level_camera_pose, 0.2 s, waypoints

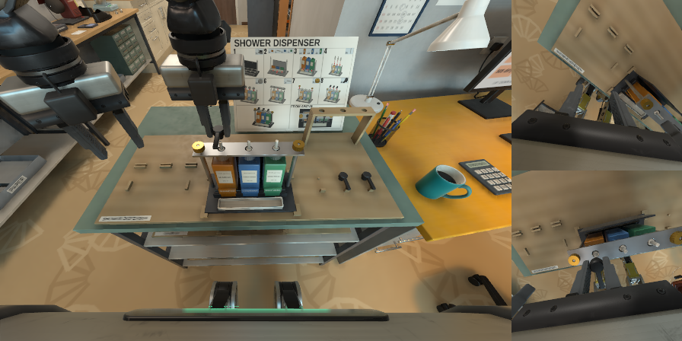R -73 212 267, 0 100 0, 100 0 3, 23. L -245 214 223, 0 100 0, 87 0 48, 50. Base. Head 0 52. Camera 435, 0 79 62, 100 0 0
R482553317500600500600500503023 L439553306500600500587500548050 B500500500 E500500

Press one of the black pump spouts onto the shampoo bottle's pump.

R481555317499600500600501503012 E501500
